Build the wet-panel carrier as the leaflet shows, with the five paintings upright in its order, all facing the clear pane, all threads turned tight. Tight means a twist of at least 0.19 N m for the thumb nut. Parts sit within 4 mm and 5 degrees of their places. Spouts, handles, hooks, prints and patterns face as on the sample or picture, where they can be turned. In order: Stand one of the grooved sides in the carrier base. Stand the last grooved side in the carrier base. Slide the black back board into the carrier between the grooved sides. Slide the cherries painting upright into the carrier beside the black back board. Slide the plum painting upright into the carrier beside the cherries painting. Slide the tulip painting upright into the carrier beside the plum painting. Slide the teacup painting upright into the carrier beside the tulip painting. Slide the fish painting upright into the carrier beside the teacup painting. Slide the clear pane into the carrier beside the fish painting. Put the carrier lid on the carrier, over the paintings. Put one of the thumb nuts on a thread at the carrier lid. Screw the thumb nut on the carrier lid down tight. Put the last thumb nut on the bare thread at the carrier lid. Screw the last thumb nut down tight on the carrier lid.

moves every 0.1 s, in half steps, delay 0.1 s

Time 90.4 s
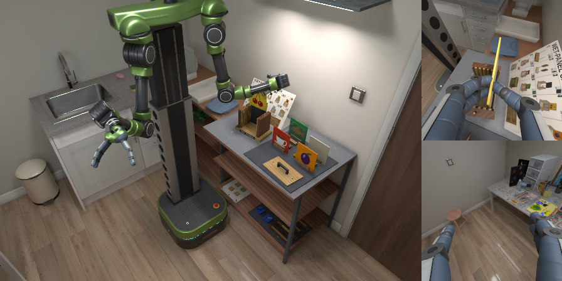C539 R398695457501550413400500499126t500425646i512574647m488574647e400730561 L578753682445570545564501577000t500507644i512493645m488493646e514732649

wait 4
Lm500527483
hold
hold
L499498502503498495500
L500496500509498489500
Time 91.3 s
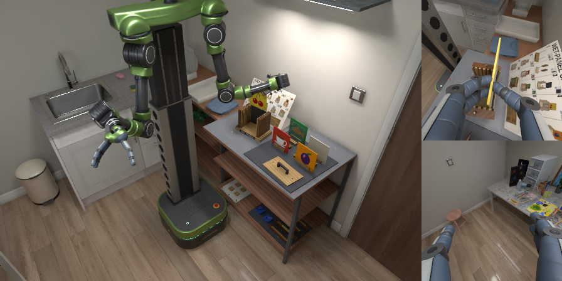C539 R398695457501550413400500499126t500425646i512574647m488574647e400730561 L578753682445570545564501577000t500507644i512493645m488493646e514732649

L502494501515498481500
L503492499520498477500
L502492501519498478500
L502494501515498481500
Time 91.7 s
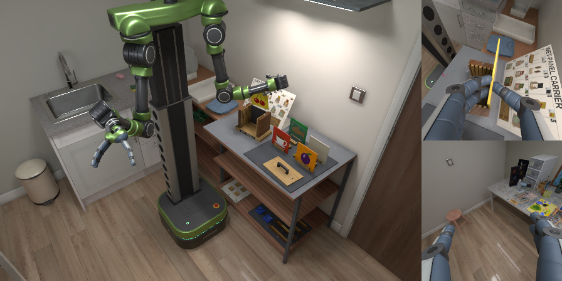C539 R398695457501550413400500499126t500425646i512574647m488574647e400730561 L579752682452572551562487577000t500507644i512493646m488493646e511733649

hold
L501498503506500494500
hold
hold
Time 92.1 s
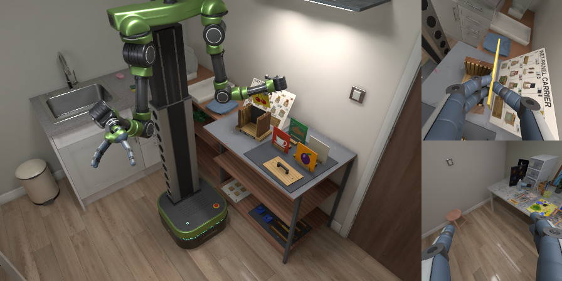C539 R398695457501550413400500499126t500425646i512574647m488574647e400730561 L579752682456572553561480577000t500507644i512493646m488493646e509733649

hold
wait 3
L497500501495500504500
L497500501490500510500
L497498501480502519500
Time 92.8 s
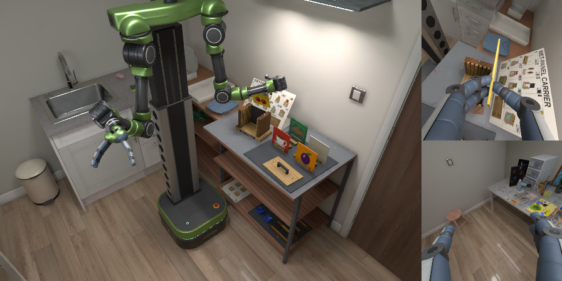C539 R398695457501550413400500499126t500425646i512574647m488574647e400730561 L579752682455572553561481577000t500507644i512493646m488493646e509733649

L499498502473504524500
L500498500468504528500
L497500501467504530500
L497500501466504532500
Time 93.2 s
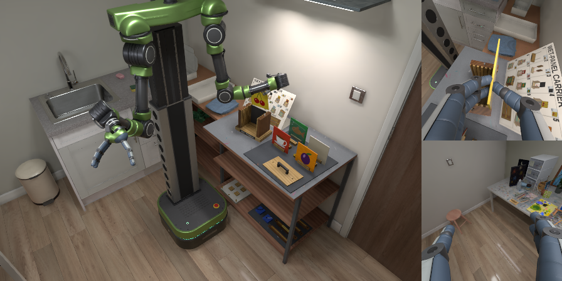C539 R398695457501550413400500499126t500425646i512574647m488574647e400730561 L579752681446572543564501577000t500507644i512493646m488493646e515732649

L497500501467504530500
L498500499472504526500
L498502499479502518500
L498502499487500511500
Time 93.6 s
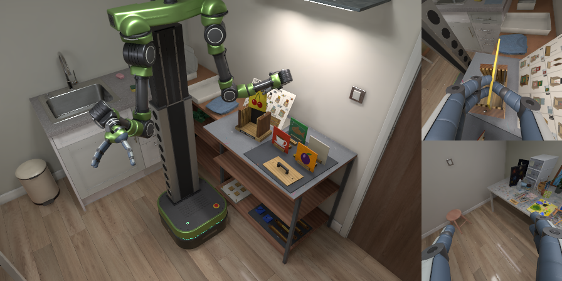C539 R398695457501550413400500499126t500425646i512574647m488574647e400730561 L578752681436569534563522574000t500507644i512493646m488493646e519731650

L497500501493500505500
hold
hold
hold
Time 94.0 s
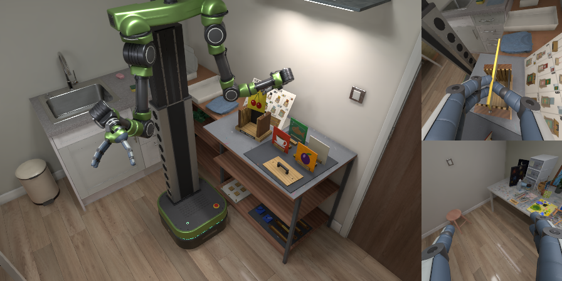C539 R398695457501550413400500499126t500425646i512574647m488574647e400730561 L578752681433568530562530572000t500507644i512493646m488493646e521731650

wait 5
L498496503505500496500
L498494503509500491500
L500490504518500485500
L500490504522500480500
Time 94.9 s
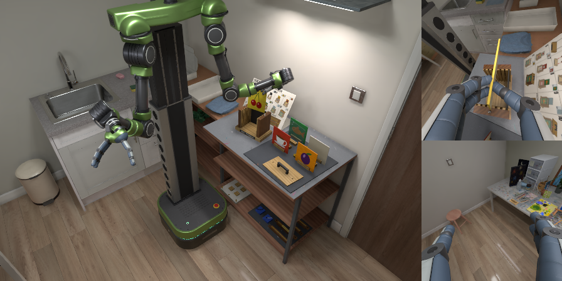C539 R398695457501550413400500499126t500425646i512574647m488574647e400730561 L578752681435569532563526573000t500507644i512493646m488493646e520731650

L500490504522500480500
L500492504520500484500
hold
hold
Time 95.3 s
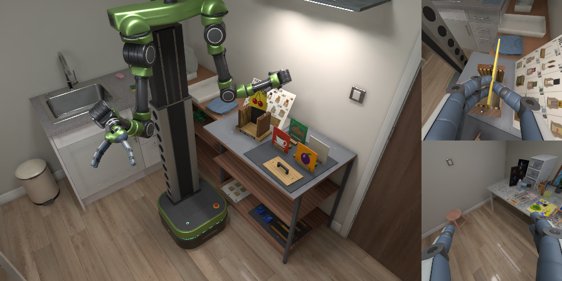C539 R398695457501550413400500499126t500425646i512574647m488574647e400730561 L578750682442571540565511575000t500507644i512493646m488493646e516732649

hold
hold
hold
hold
hold
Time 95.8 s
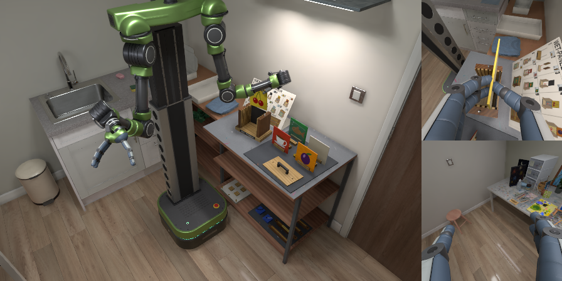C539 R398695457501550413400500499126t500425646i512574647m488574647e400730561 L578750682443571541565509576000t500507644i512493646m488493646e516732649

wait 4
Lt500475485i500524486m500527482
hold
hold
L497506501501500498500
L497512501
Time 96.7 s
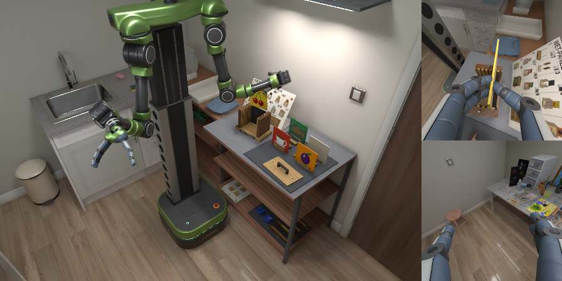C539 R398695457501550413400500499126t500425646i512574647m488574647e400730561 L578750682443571541565509576000t500508644i512493646m488494645e516732649

L497518501
L497516501
L495514504
L494512506
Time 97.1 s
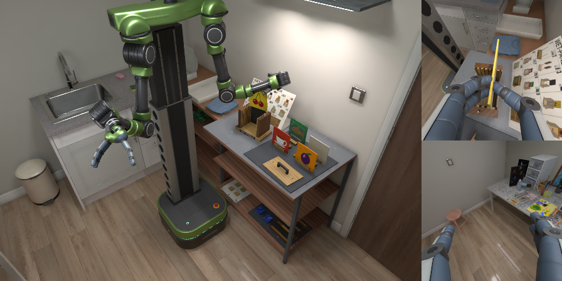C539 R398695457501550413400500499126t500425646i512574647m488574647e400730561 L578753682443571542565508576000t500508644i512493646m488494645e515732649

L493512508
L497514505
L498516503
L499516502
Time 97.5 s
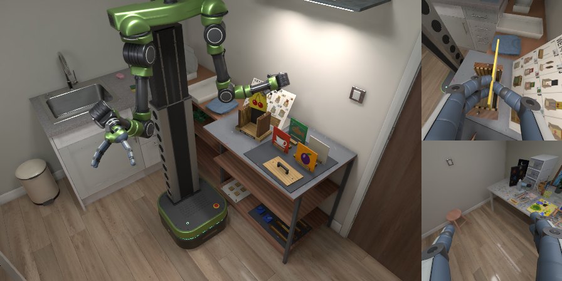C539 R398695457501550413400500499126t500425646i512574647m488574647e400730561 L578755682443571542565508576000t500508644i512493646m488494645e514732649

hold
hold
hold
L502510501
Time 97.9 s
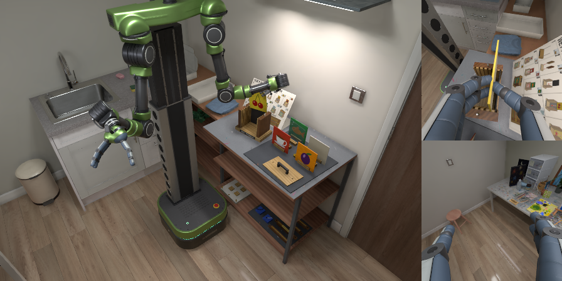C539 R397695457501550414400500499126t500425646i512574647m488574647e400730561 L577755682443571542565507576000t500507644i512493646m488494645e514732649

hold
hold
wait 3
L502500501
L502488501
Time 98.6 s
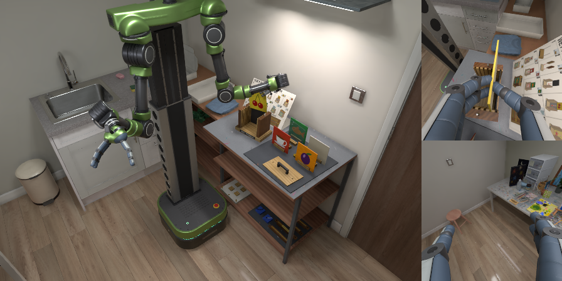C539 R397695457501550414400500499126t500425646i512574647m488574647e400730561 L577756682443571542565507576000t500507644i512493646m488494645e514732649

L502478501
L501468503
L499464502
L498464503
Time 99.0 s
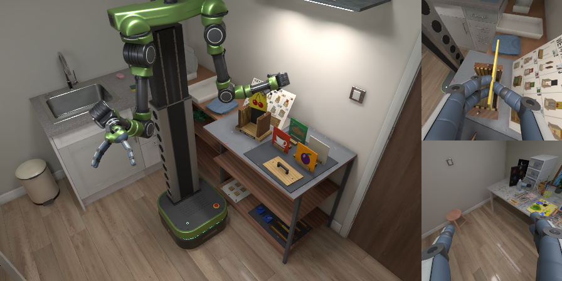C539 R398695457501550413400500499126t500425646i512574647m488574647e400730561 L578752682443571542565508576000t500508644i512493646m488494645e514732649

L496474503500498500500
hold
hold
hold
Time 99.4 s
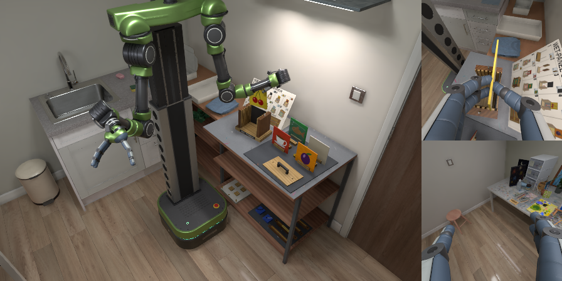C539 R398695457501550413400500499126t500425646i512574647m488574647e400730561 L577748682443571541565508576000t500508644i512493646m488494645e515732649

hold
L499500502
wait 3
Lm500526484
hold
hold
L501510498502504501500
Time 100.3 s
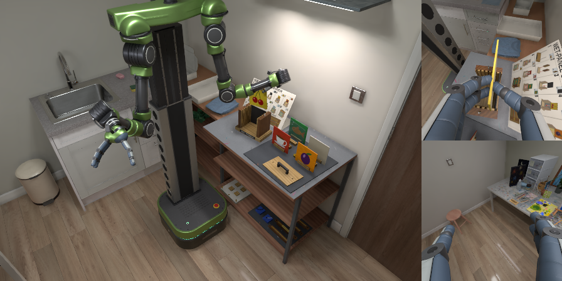C539 R398695457501550413400500499126t500425646i512574647m488574647e400730561 L578749682443571541564508576000t500508644i512493646m488493645e515732649

L504520497503506504500
L504524497503508504500
L501522498
L499518502
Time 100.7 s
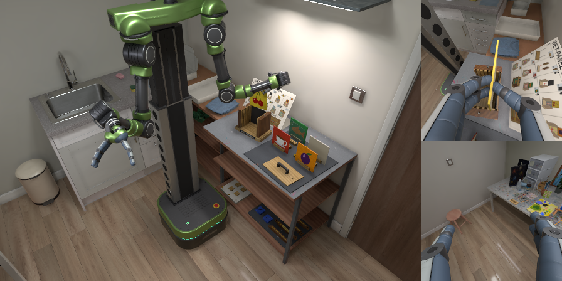C539 R398695457501550413400500499126t500425646i512574647m488574647e400730561 L578751682443570544567508574000t500508644i512493646m488493645e515732649

L495516504
L494514506
L494516506
L497518505
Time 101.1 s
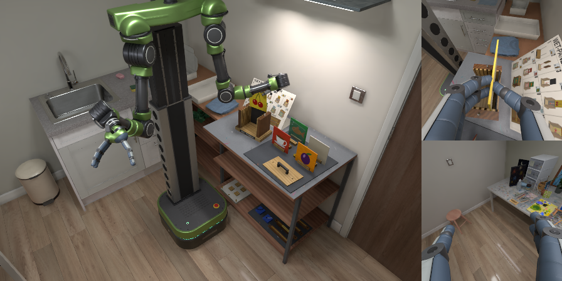C539 R398695457501550413400500499126t500425646i512574647m488574647e400730561 L578754682443569544567508574000t500508644i512493646m488493645e513732649

L498518503
hold
hold
L499502502
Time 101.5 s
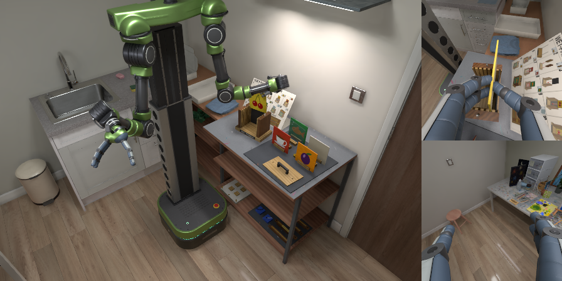C539 R398695457501550413400500499126t500425646i512574647m488574647e400730561 L578757682443569544567508574000t500508644i512493646m488493645e513732649

hold
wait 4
L501510498503500504500
L505522496504500505500
L507532492508500507500
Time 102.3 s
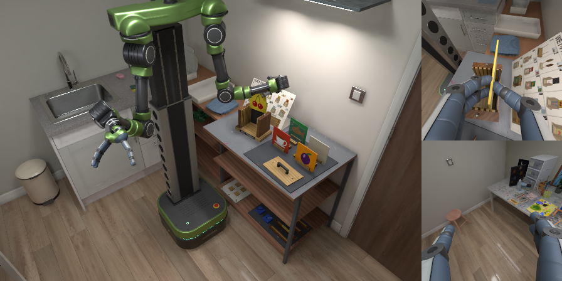C539 R398695457501550413400500499126t500425646i512574647m488574647e400730561 L578758682442568545567508574000t500508644i512493646m488494645e513732649

L509540491508500507500
L507554492506500506500
L505568496504500505500
L501580498
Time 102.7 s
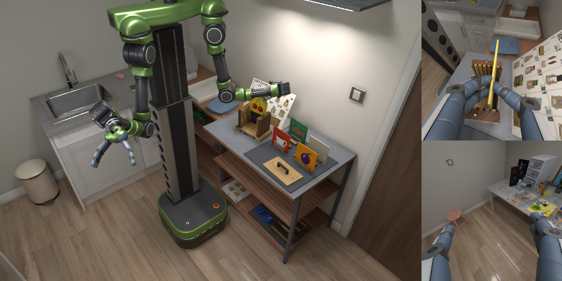C539 R398695457501550414400500499126t500425646i512574647m488574647e400730561 L579766680440564547567508574000t500508644i512493646m488493645e515732648

L500586500
L499582502
L499576502
L499560502
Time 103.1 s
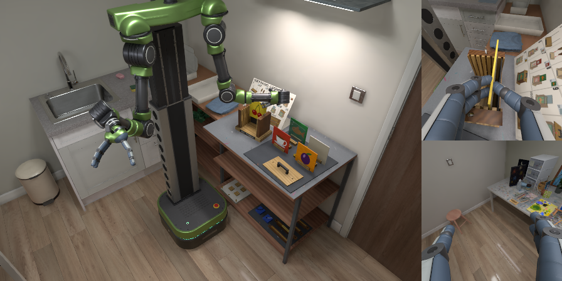C539 R398695457501550413400500499126t500425646i512574647m488574647e400730561 L580779680440564548567507574000t500508644i512493646m488493645e516732648

L497546501
L496528503
hold
hold
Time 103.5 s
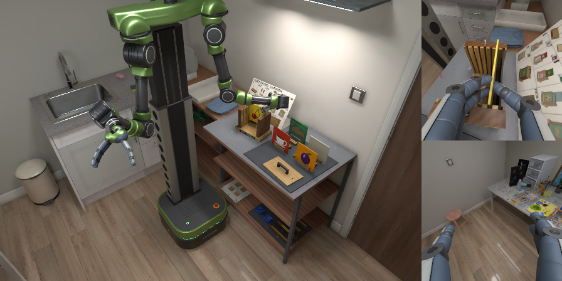C539 R398695457501550413400500499126t500425646i512574647m488574647e400730561 L579785680440564548567507574000t500508644i512493646m488493645e517732648

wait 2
Lt500486494i500513494m500514494
Lt500501500i500501500m500501500
Lt500502500i500499500m500499500
Lt500502500i500498500m500498500
Lt500503499i500496499m500497499
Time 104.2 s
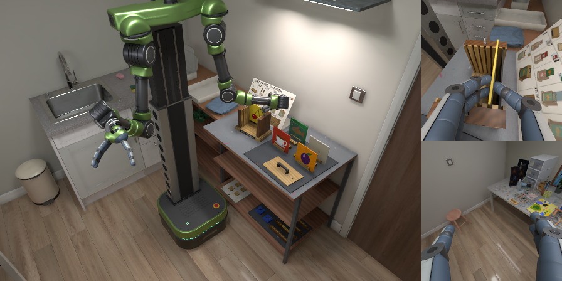C539 R398695457501550413400500499126t500425646i512574647m488574647e400730561 L579785680440564548567507574001t500510645i512491646m488492646e517732648

Lt500503500m500496500
Li500497500m500497500
Lt500502501i500497501m500497501
L502496501t500502501m500498501
